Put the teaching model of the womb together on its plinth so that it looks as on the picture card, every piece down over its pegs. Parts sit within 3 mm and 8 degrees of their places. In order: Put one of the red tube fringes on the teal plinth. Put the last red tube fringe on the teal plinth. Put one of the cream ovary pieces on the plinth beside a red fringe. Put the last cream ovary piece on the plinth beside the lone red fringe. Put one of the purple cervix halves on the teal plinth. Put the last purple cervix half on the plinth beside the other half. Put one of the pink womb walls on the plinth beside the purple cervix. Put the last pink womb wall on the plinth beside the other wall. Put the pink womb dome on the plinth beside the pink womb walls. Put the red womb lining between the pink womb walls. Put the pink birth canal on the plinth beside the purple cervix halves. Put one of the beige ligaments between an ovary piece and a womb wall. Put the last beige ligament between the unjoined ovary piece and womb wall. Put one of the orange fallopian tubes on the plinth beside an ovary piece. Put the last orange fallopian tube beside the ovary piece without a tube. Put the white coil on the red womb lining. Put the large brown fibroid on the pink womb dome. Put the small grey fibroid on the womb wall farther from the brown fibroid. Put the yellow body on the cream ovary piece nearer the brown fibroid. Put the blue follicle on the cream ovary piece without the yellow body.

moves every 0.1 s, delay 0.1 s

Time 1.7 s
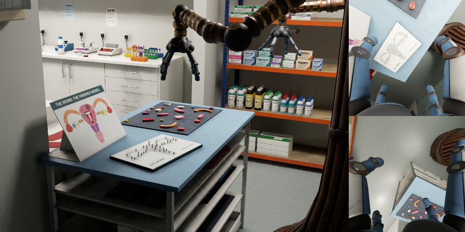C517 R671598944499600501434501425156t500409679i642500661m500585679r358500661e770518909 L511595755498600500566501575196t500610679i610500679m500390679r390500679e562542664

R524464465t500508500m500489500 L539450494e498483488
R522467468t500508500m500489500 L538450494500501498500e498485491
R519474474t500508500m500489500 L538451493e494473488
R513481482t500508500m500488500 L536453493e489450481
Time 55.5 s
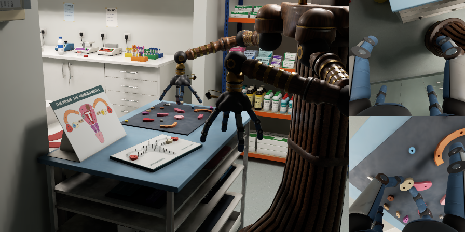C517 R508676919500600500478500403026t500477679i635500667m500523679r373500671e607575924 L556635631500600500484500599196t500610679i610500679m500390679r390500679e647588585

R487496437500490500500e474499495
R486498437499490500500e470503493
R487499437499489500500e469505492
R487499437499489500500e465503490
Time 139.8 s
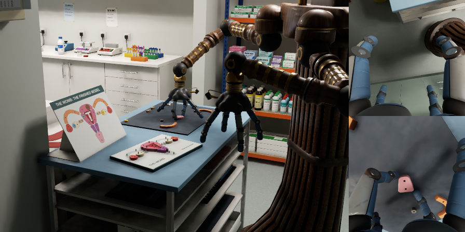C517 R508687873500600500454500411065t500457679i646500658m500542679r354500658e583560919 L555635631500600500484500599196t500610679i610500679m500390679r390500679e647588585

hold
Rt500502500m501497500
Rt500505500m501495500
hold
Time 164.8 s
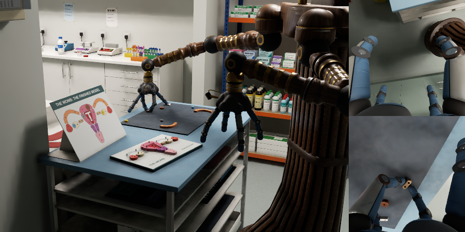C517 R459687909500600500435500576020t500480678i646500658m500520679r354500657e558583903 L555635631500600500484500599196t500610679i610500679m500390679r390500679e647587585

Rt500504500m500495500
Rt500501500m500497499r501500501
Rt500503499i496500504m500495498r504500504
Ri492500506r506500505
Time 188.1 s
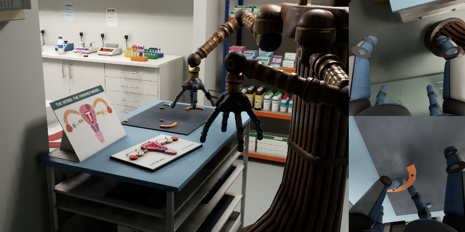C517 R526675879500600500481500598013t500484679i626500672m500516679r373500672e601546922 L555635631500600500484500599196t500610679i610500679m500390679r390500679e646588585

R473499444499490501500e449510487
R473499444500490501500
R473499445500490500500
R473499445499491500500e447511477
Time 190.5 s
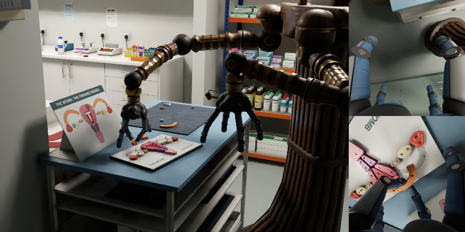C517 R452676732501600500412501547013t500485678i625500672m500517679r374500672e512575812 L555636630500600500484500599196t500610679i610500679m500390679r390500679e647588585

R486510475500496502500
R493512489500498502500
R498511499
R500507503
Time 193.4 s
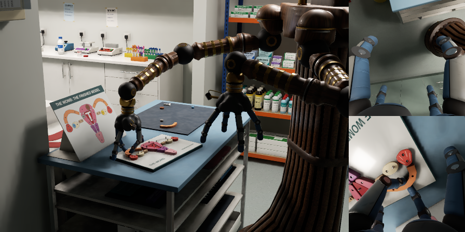C517 R448685725500600500410500543013t500484678i626500672m499517679r374500672e513582801 L555636631500600500484500599196t500610679i610500679m500390679r390500679e647588585

hold
hold
Rt500502499m500497499
Rt500501500m500499500
Rt500499500m500501500
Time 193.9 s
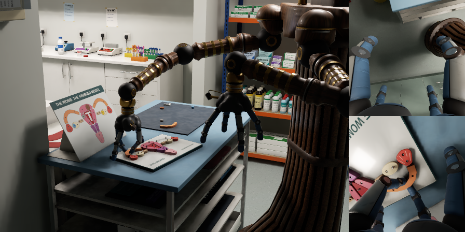C517 R448685725500600500410500543014t500484679i626500672m499517679r374500672e513582801 L556636631500600500484500599196t500610679i610500679m500390679r390500679e647588585

Rt500498500m500502500
R501499501t500498499m500503499
Rt500497500m500503500
Ri504500498m500503500r496500498
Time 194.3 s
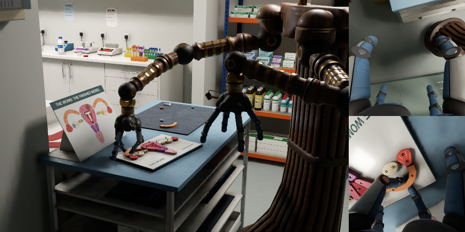C517 R447685725500600500410500543019t500481678i626500672m499520679r374500672e513582801 L555636631500600500484500599196t500610679i610500679m500390679r390500679e647588585

Rt500498500i512500493r489500493
R502495501i514500490m501501500r486500490
R501489501t500499500i511500492
R501483502t500499500i509500492m501501500r491500493
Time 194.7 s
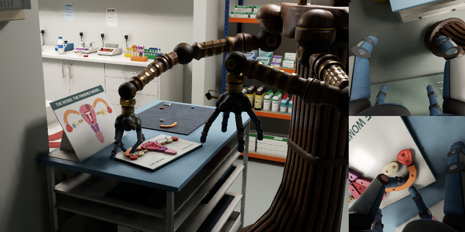C517 R448683725500600500410500543023t500479678i637500665m500521679r360500663e513581801 L555636631500600500484500599196t500610679i610500679m500390679r390500679e647588585

R502478503i509500492m500501500
R506477512500502500500i505500496r497500497e497486514
R513480527500504500500i505500496r498500498e496482532
R519485542500506500500r496500496e498484549
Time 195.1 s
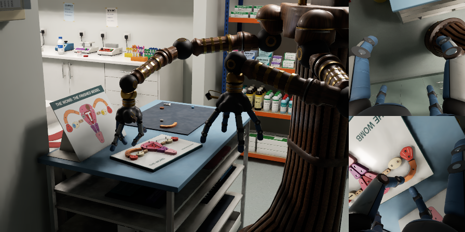C517 R450674730499600500411499545024t500478678i644500659m500522679r358500661e512574811 L555636630500600500484500599196t500610679i610500679m500390679r390500679e647588585

R523490551499507499500e501486556
R525496555499508498500e505490557
R525498556500508498500i502500498e508492554
R526500556500508499500e511493553
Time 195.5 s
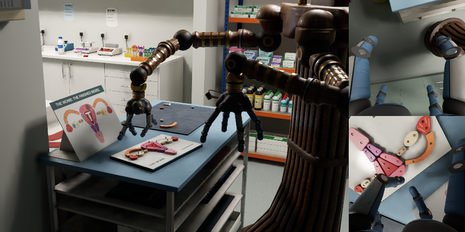C517 R460672753499600500417499555024t500478678i644500659m500522679r357500660e514567838 L556635631500600500484500599196t500610679i610500679m500390679r390500679e647588585

R526499556500508499500e513492551
R526500556501508498500e516491547
R526500556500507499500e519492547
R525500556500507499500e522493547
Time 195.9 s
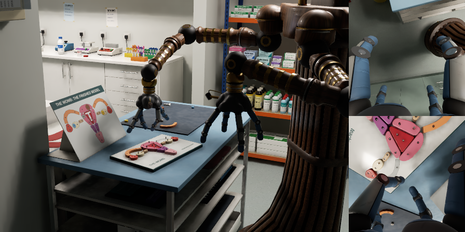C517 R472672777499600500424499565024t500478678i644500659m500522679r357500660e522562861 L556636631500600500484500599196t500610679i610500679m500390679r390500679e647588585

R525500556500508499500e524494545
R526500556500508499500e526495543
R526500556500508499500e529493542
R526500555500508499500
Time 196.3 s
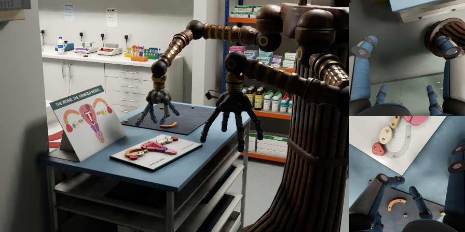C517 R483672801499600500432500573024t500478678i644500660m500522679r357500660e535558882 L555635631500600500484500599196t500610679i610500679m500390679r390500679e647588585

R525501555501508499500
R524503553501508499500e531495532
R522507548500507499500e531496530
R517509537500505499500e524501522
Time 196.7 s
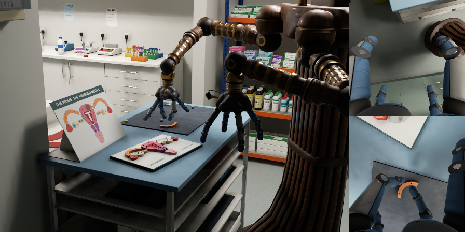C517 R493673824499600500441500581024t500478678i644500660m500522679r357500660e550556899 L556635631500600500484500599196t500610679i610500679m500390679r390500679e647588585

R511511522500503499500e513505512
R505509510i503500497
R502504504
hold
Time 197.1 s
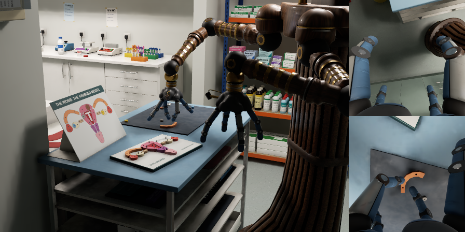C517 R496677830500600499443501582024t500478678i644500660m500522679r357500660e554558902 L555635631500600500484500599196t500610679i610500679m500390679r390500679e647588585

hold
hold
R501499500
hold
R500500499
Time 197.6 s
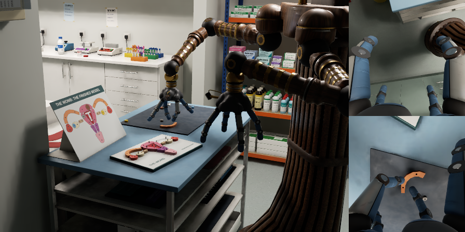C517 R496677830500600500443500582024t500478678i644500660m500522679r357500660e554557902 L555635631500600500484500599196t500610679i610500679m500390679r390500679e647588585

hold
hold
hold
R501505500
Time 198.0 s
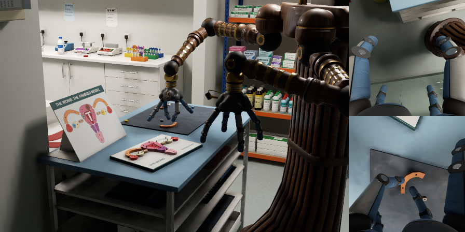C517 R496677830500600500443500582024t500478678i644500660m500522679r357500660e554558902 L555635631500600500484500599196t500610679i610500679m500390679r390500679e647588585

R501512501
R501517501
R501519500
R501516500500501501500e496510497
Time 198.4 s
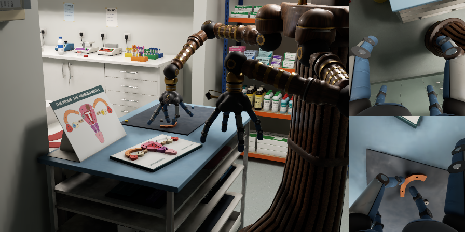C517 R496684830501600500443500582024t500478678i644500660m500522679r357500660e553563901 L555635631500600500484500599196t500610679i610500679m500390679r390500679e647588585

R501510501
R501503500
hold
Rt500502501i502500498m500497500r497500497
R501500501t500504501m500495500
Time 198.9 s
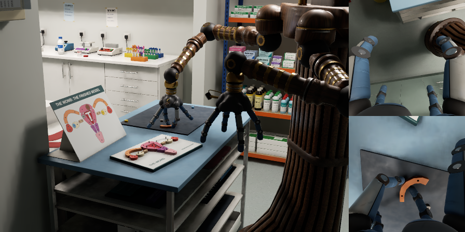C517 R496687830500600500444500583024t500478678i644500660m500522679r357500660e553564901 L556635631500600500484500599196t500610679i610500679m500390679r390500679e647588585

Rt500505500m500495500
Rt500503499m500496499
Rt500504498i500500499m500495498r499500499
Ri499500501r501500501
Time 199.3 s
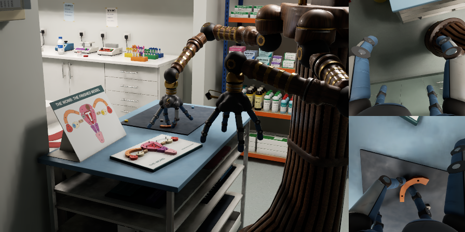C517 R496687830500600500444500583015t500483679i642500661m500517679r358500661e553564901 L555635631500600500484500599196t500610679i610500679m500390679r390500679e647588585

Ri498500501m500496498r501500501
Rr501500501
Ri499500500
Ri494500504
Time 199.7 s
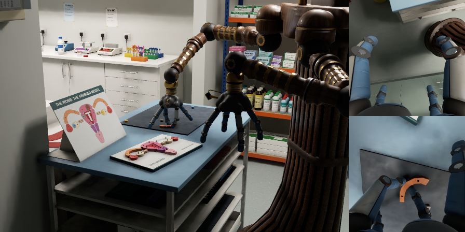C517 R496687830500600500444500583014t500483679i639500663m500517679r360500663e553564901 L555635631500600500484500599196t500610679i610500679m500390679r390500679e647588585

Rr501500501
R501498500t500503499i495500504m500495498
R501492500t500504498i495500503m500494497r502500502
R501485500500499500500i495500503r503500502
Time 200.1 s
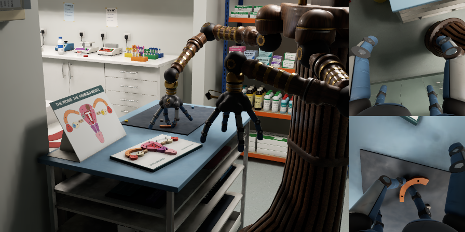C517 R496687830500600500444500583014t500483679i633500667m500517679r361500664e553563901 L555635631500600500484500599196t500610679i610500679m500390679r390500679e647588585

R500480497500493500500i495500503r503500502
R499478492500486500500i496500503r503500502e494484494
R498482487500480500500r505500503e491486492
R497488484500475500500e488493489
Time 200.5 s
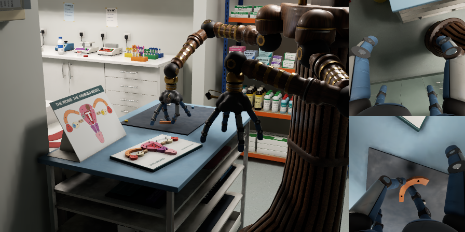C517 R495678828499600500432500573013t500484678i627500671m500516679r365500667e552557900 L556635631500600500484500599196t500610679i610500679m500390679r390500679e647588585

R497493484500473500500r505500503e488496489
R497495484500472499500i499500500r506500503e487498488
R497496484500472499500e487499488
R497497484500473500500e486500486
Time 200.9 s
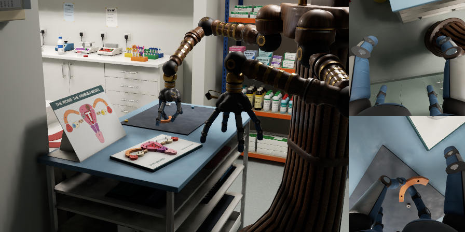C517 R494675820500600500408500539013t500484678i625500672m500516679r373500671e546556895 L555635631500600500484500599196t500610679i610500679m500390679r390500679e647588585

R497498484500473500500e487501487
R497498484500473500500e488501488
R498498484500473500500e489501489
R497499484500472500500e487502486
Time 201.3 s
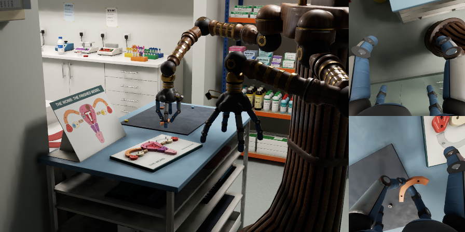C517 R492675813500600500400500497013t500484678i625500672m500516679r375500672e542555890 L555635631500600500484500599196t500610679i610500679m500390679r390500679e647588585

R497499484500472500500e488502487
R497499484500473500500e488502486
R497499484499473501500e490502488
R497499484499473501500e489502486
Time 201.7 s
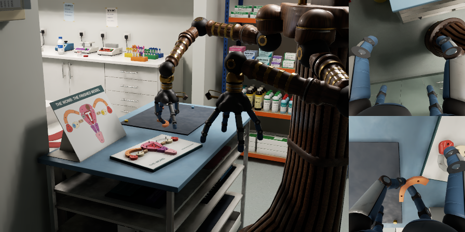C517 R490675806500600500410500456013t500484678i625500672m500516679r375500672e537556885 L555636631500600500484500599196t500610679i610500679m500390679r390500679e647588585

R497499485500472500500
R497500485500472500500
R497500484500473500500
R497499484500473500500e489503485
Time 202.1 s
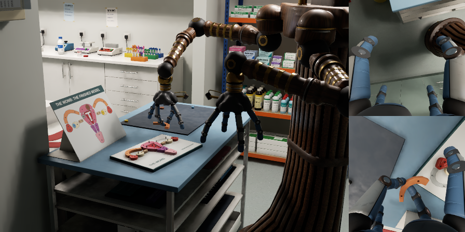C517 R488675799500600500437500422013t500484678i625500672m500516679r375500672e533557879 L555635631500600500484500599196t500610679i610500679m500390679r390500679e647588585

R497499484500472501500e489501484
R497499484500472501500e490502485
R497499484500473500500e491502486
R497499484500473500500e491504486
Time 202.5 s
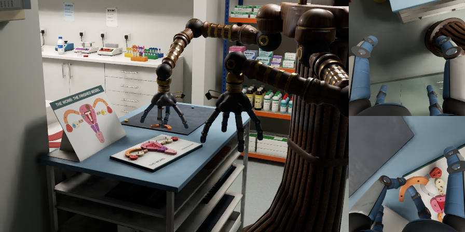C517 R487675791500600500476500403013t500484678i625500672m500516679r375500672e529557873 L555636631500600500484500599196t500610679i610500679m500390679r390500679e647588585

R498500485500473500500e491503485
R498500485500473500500e491502484
R497500485499472500500e492505486
R497500484499472500500e492506486
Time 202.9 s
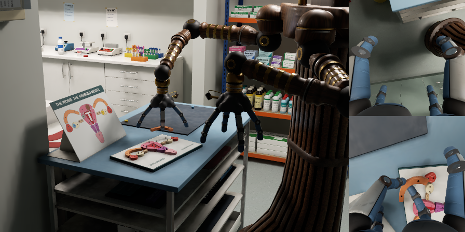C517 R485675784500600500518500402013t500484678i625500672m500516679r375500672e525558867 L556636631500600500484500599196t500610679i610500679m500390679r390500679e647588585

R497502485500473501500e491505483
R497503485500473501500e492505484
R497505486500474500500e493507486
R498508488500478500500e493510486
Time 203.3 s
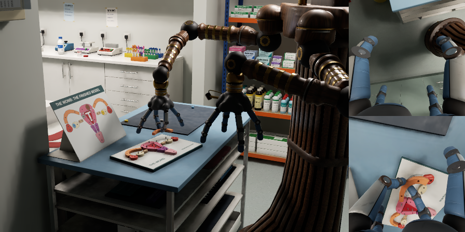C517 R483676776500600500557500418013t500484678i625500672m500516679r375500672e522560861 L555636631500600500484500599196t500610679i610500679m500390679r390500679e647588585

R499511493500488500500
R501512499499496501500
R501507502
hold
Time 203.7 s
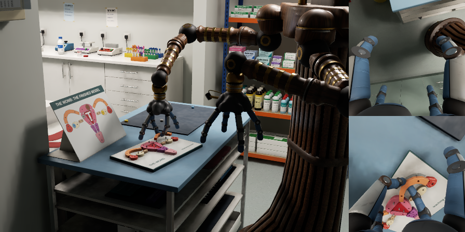C517 R483681774500600500570500429013t500484678i625500672m500516679r375500672e521563859 L555636631500600500484500599196t500610679i610500679m500390679r390500679e647588585

hold
hold
R501500500500499500500
R500500500500497500500
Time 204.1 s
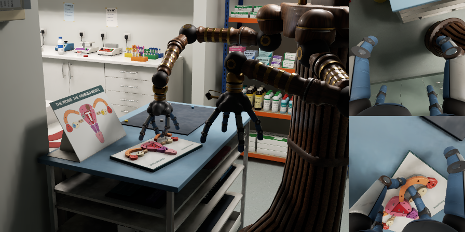C517 R483681774499600500570500429013t500484678i625500672m500516679r375500672e521563859 L556636631500600500484500599196t500610679i610500679m500390679r390500679e647588585

R500501501
R501502501m502494497r500500501
hold
R501501500
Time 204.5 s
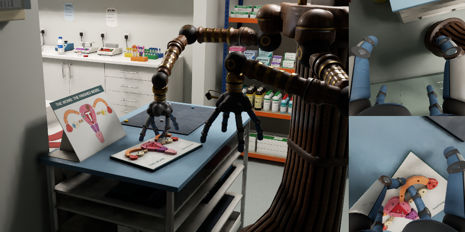C517 R482682773500600500572500430013t500484678i625500672m501516679r374500672e521564859 L555636631500600500484500599196t500610679i610500679m500390679r390500679e647588585

R501501501
R500501502m500494497
hold
R501500501
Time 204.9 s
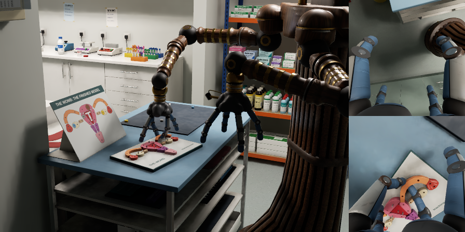C517 R482683773500600500572500430013t500484678i625500672m501516679r374500673e521565859 L556636631500600500484500599196t500610679i610500679m500390679r390500679e647588585

R502502501
R501504501
R501504501
R501504501
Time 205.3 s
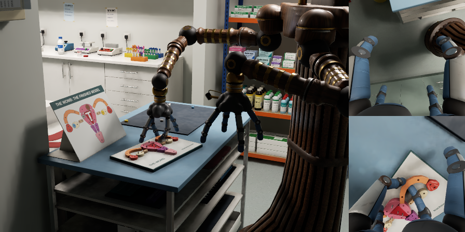C517 R482684774500600500572500430013t500483679i625500672m501516678r374500673e521566859 L555636631500600500484500599196t500610679i610500679m500390679r390500679e647588585

Rm498495497r499500499
hold
hold
Rr501500500
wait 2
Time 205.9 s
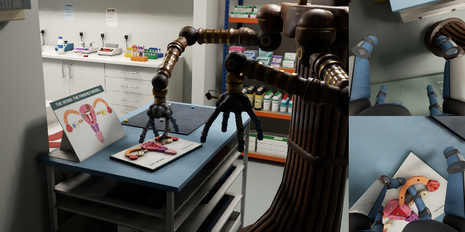C517 R482685774499600500572500430013t500483679i625500672m501516678r375500672e521566859 L555636631500600500484500599196t500610679i610500679m500390679r390500679e647588585

R501501501500501500500
hold
hold
R501494501m497496499e498496497
R501487501e499491497
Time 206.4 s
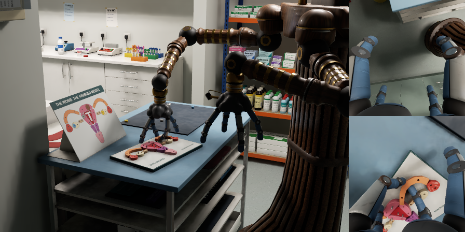C517 R482685774500600500571500430013t500483679i625500672m501516678r375500672e520565859 L556636631500600500484500599196t500610679i610500679m500390679r390500679e647588585

R503481498500499500500
R507480494500497500500m499494497
R518484482500492500500
R530492469500486499500e492496480
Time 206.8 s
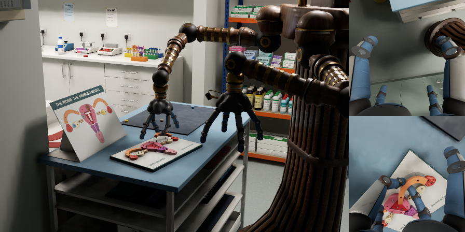C517 R484677771499600500574501432013t500484678i625500672m499517679r375500672e520560858 L556635631500600500484500599196t500610679i610500679m500390679r390500679e647588585

R537498461500482499500e489498471
R539500459500481500500
R536502463500484500500
R529504472500487499500
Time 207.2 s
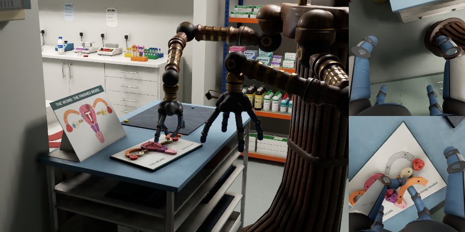C517 R500676754500600500589500454013t500484678i625500672m499516679r375500672e516561845 L555636630500600500484500599196t500610679i610500679m500390679r390500679e647588585

R516508485500492500500m502494497
R507510495499497500500e497508492
R502512500e498508495
R501512501
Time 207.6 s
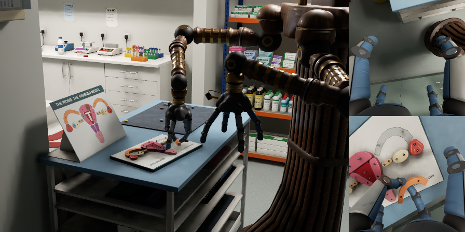C517 R506680747500600500593500463013t500484678i625500672m500516679r375500672e514563840 L555635631500600500484500599196t500610679i610500679m500390679r390500679e647587586

R501511501
R500508501
R501506501
hold
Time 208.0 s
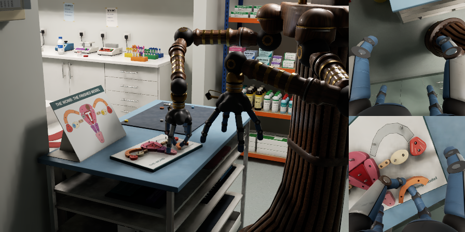C517 R506685747500600500593500463013t500484678i625500672m500516679r375500672e514567840 L555636631500600500484500599196t500610679i610500679m500390679r390500679e647587586

hold
hold
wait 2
R501499502
hold
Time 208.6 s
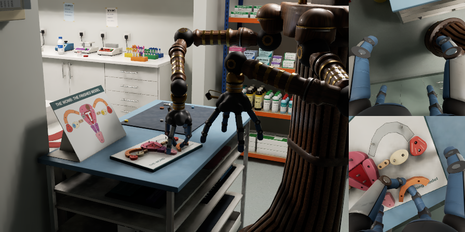C517 R506685747500600500593500463013t500484678i625500672m500516679r375500672e514567840 L555636631500600500484500599196t500610679i610500679m500390679r390500679e647587586

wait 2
Rt500502499m500497498
Rt500499500m500499500
Rm500501500
Rt500498500m500502500
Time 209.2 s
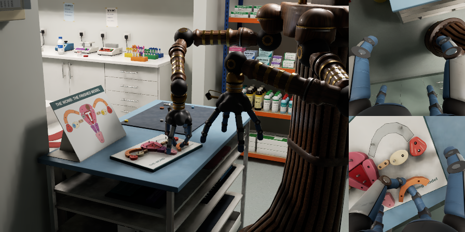C517 R506685747500600500593500463015t500483679i625500672m500517679r375500672e514567840 L555636631500600500484500599196t500610679i610500679m500390679r390500679e647587586

Rt500498500m500503500
Rt500497500m500503500
Rt500496500i508500495m500505500r491500495
Ri513500492r487500492
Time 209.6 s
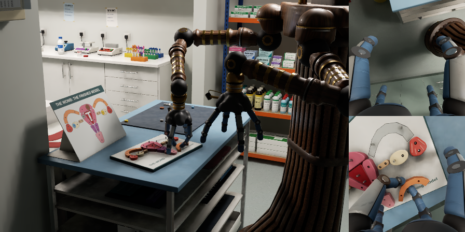C517 R506685747500600500593500463021t500480679i626500672m500520679r375500672e514567840 L555636631500600500484500599196t500610679i610500679m500390679r390500679e647587586

Ri513500491r486500490
Ri511500491r488500491
Ri508500493r492500493
Ri506500495r495500496
